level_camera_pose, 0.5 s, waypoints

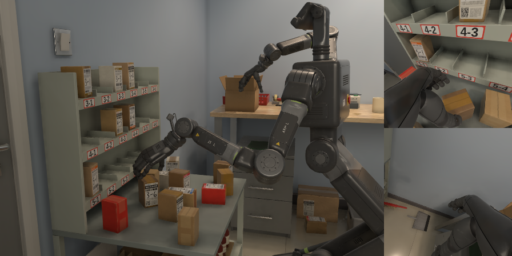R 310 167 1863, 0 100 0, -86 0 51, 96, tips 15 -12 123, 21 106 124, 4 106 125, -13 107 122, -28 104 102. L -161 398 1231, -22 88 42, 89 1 45, 74, tips 15 -2 125, 21 -91 125, 3 -92 125, -13 -92 121, -27 -92 108. Base. Camera 1237, 0 19 98, 100 1 0
R578542716500600500414500551096t500500500i500500500m500500500r500500500l500500500 L460600558478588542589501545074t500500500i500500500m500500500r500500500l500500500 B500500500

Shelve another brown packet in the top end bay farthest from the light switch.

L459614559473576558590499543075l499497499
